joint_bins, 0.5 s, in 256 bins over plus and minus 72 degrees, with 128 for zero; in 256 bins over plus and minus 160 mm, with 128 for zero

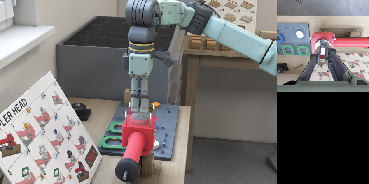R joints 31 111 -82 88 -68 98 -105, 733 152 199, 0 0 -100, 26 97 0, 11. Torso joints 598. Base. Camera 869 1217 628, -11 -93 -34, -99 11 3

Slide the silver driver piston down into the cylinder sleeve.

128 127 127 130 127 126 129 15 128 128 128 128
